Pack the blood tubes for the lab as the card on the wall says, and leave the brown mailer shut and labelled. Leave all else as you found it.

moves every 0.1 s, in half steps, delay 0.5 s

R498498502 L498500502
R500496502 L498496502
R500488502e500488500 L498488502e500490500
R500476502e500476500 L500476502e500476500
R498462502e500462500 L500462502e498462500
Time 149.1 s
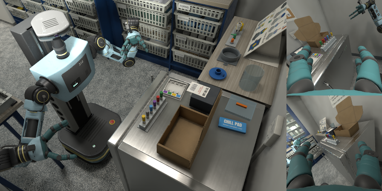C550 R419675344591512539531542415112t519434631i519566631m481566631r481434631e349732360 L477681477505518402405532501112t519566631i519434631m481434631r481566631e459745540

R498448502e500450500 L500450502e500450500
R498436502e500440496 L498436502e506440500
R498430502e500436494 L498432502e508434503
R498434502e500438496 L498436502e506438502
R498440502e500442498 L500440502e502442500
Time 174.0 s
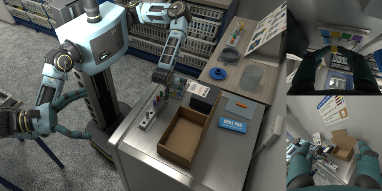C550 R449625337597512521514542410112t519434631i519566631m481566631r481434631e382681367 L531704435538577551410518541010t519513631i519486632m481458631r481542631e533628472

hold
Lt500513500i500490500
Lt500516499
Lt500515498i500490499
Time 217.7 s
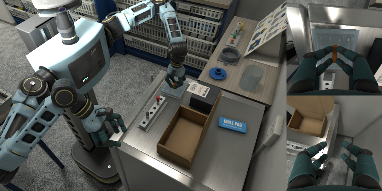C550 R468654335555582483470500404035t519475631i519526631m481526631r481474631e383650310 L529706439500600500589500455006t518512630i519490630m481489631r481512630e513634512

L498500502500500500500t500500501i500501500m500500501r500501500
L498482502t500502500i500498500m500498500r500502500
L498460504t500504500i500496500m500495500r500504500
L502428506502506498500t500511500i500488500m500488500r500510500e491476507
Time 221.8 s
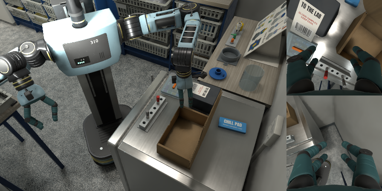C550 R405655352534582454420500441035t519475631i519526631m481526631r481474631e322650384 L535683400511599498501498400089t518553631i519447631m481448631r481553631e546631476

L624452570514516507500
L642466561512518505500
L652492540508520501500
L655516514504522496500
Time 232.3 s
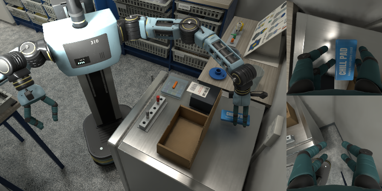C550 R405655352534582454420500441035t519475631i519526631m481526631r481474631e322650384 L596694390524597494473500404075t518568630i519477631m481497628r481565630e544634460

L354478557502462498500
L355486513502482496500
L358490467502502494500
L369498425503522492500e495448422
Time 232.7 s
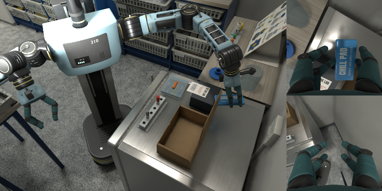C550 R405654353534582454420500441035t519475631i519526631m481526631r481474631e322650384 L581683409530595500505499400075t518568630i519477631m481497628r481565630e546634481

L376502398503534490500
L389506383501544490500
L400508373501548492500
L415510364500552494500
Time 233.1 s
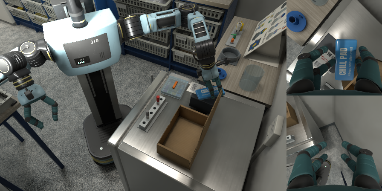C550 R405654353534582454420500441035t519475631i519526631m481526631r481474631e322650384 L559681410533594504515499401075t518568630i519477631m481497628r481565630e546636485

L427512357500556498500
L443512352498558500500
L457512355498558502500e452496399
L470510376496550502500
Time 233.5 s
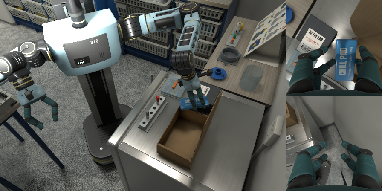C550 R405655352534582454419500441035t519475631i519526631m481526631r481474631e322650384 L544682393538592498495500400075t518568630i519477631m481497628r481565630e544627468

L478508406498540502500
L486506441
L492502471498514500500
hold
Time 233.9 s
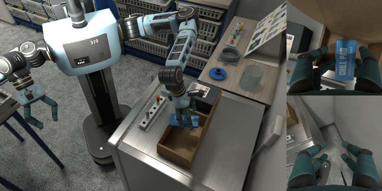C550 R405655352534582454419500441035t519475631i519526631m481526631r481474631e322650384 L535684370537592488466501406075t518568630i519477631m481497628r481565630e537624449

hold
L500500500
L500500500498500500500
hold
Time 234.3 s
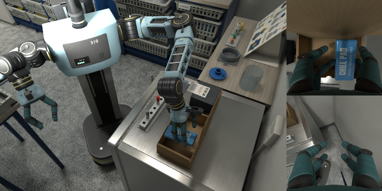C550 R405655353534582454420500441035t519475631i519526631m481526631r481474631e322650384 L532685357534592482450501413075t518568630i519477631m481497628r481565630e533624441

hold
hold
hold
hold
hold
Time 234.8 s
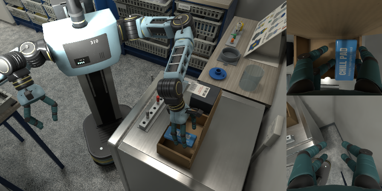C550 R405655353534582454420500441035t519475631i519526631m481526631r481474631e322650384 L532685356534592480449500414075t518568630i519477631m481497628r481565630e533625441

L502498504
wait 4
L506522498
L510546495
L512572495
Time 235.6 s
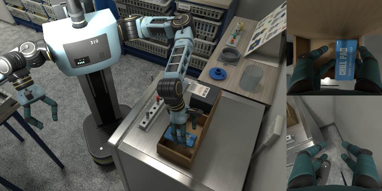C550 R405655353534582454420500441035t519475631i519526631m481526631r481474631e322650384 L532685356534592480449500414075t518568630i519477631m481497628r481565630e533625441

L510584495
L506588498
L502584502
L500570504
L498554504
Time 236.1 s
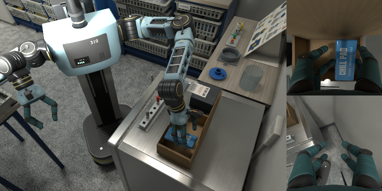C550 R405654353534582454420500441035t519475631i519526631m481526631r481474631e322650384 L533689356534592480449500414075t518568630i519477631m481497628r481565630e533627440

L498532502
hold
hold
hold
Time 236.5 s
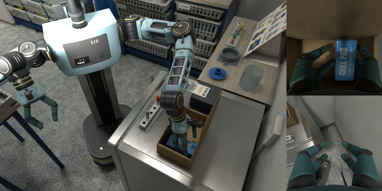C550 R405655353534582454420500441035t519475631i519526631m481526631r481474631e322650384 L534703355534592481450500414075t518568630i519477631m481497628r481565630e533633438

hold
Lm500492503r500503499
Lr500505498
Lm500491503r500506497
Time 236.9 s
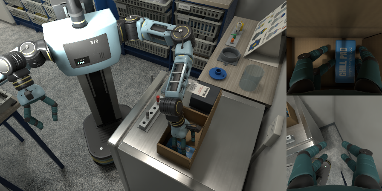C550 R405655353534582454420500441035t519475631i519526631m481526631r481474631e322650384 L534709355534592480449500414075t518568630i519477631m481497628r481565630e533635437

Lm500493502r500503499
Lm500497501r500500501
Lm500499500r500498502
hold
hold
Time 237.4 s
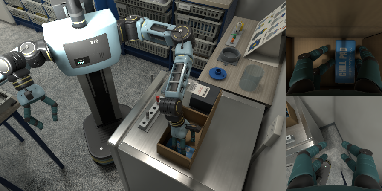C550 R405655353534582454420500441035t519475631i519526631m481526631r481474631e322650384 L534709355534592480449500414075t518568630i519477631m481491630r481568629e533635437

hold
L500476504t500486501i500503500m500492500r500485501
L502450504
L503418508t500488500e503464514
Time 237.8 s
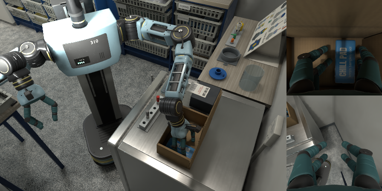C550 R405655353534582454420500441035t519475631i519526631m481526631r481474631e322650384 L534709355534592480449500414075t518568630i519477631m481487631r481569630e533635437

L505394514500498502500t500490499i500501500m500497500r500505500e505454522
L502382530502490504500t500489500
L495386552501478510500t500489500
L475412581503456520500t500488500
L455442609502434530500t500489500
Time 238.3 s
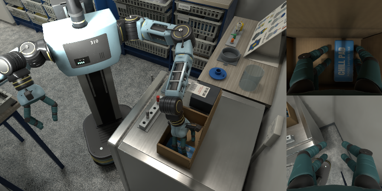C550 R405655352534582454420500441035t519475631i519526631m481526631r481474631e322650384 L534705355534592480449500414060t518556632i519479631m481482631r481557631e534632439

L442464626504416536500t500488500
L435476636505410540500t500488500e529496572
L435480636505408540500t500488500
L435482630508414539500t500494500i500501500m500501500r500499501
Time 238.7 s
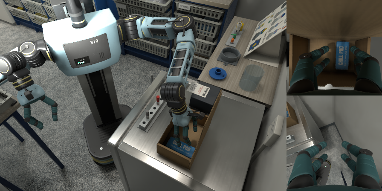C550 R405655353534582454420500441035t519475631i519526631m481526631r481474631e322650384 L533685362531593483458498409046t519542631i519480631m481480631r481564631e536625445

L445484611506426534500t500497499i500508498m500507498r500490502
L458488585506442526500t500495500i500500499m500500499r500496500
L474494554505464516500i500499500m500499500r500490499
Lr500492499
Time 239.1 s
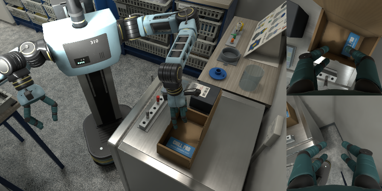C550 R405655353534582454420500441035t519475631i519526631m481526631r481474631e322650384 L525681380519598493498494400034t519530631i519480631m481480631r481564631e541624457

L493498510502494504500r500491499
L498500504r500490499
Lr500489499
Lr500489500
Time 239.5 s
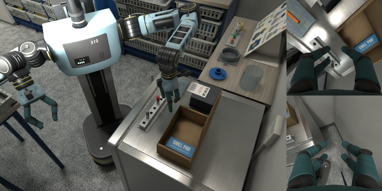C550 R405654353534582454420500441035t519475631i519526631m481526631r481474631e322650384 L516678397503600499537498407024t519523631i519483630m481483630r481559632e544626468

Lr500488500
Lr500488500 B501499503
Lr500488500 B503496512
Lr500488500 B506492525
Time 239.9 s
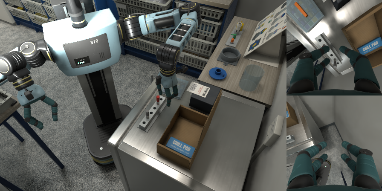C550 R405655353534582454420500441035t519475631i519526631m481526631r481474631e322650384 L515678398500600500541500409024t519520631i519481631m481481631r481548631e544627469

Lr500488500 B509488539
Lt500497499i500504499m500504499r500497499 B512485551
L498498500t500500499i500499500m500499500r500493500 B514482561
Lt500501500m500499500 B516479569
